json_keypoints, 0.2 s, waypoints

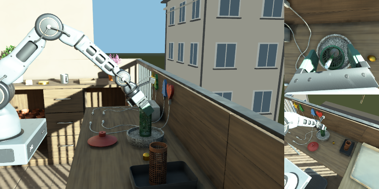R 643 103 157, 60 11 -79, 18 -98 0, 78. Camera 474 -942 456, 14 97 -22, 99 -14 1
{"arm": {"points": [570.8, 90.0, 251.5, 634.4, 150.8, 156.4, 651.6, 54.6, 156.6]}}

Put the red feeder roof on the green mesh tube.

{"arm": {"points": [562.9, 88.6, 269.2, 626.5, 149.5, 174.1, 643.7, 53.3, 174.3]}}
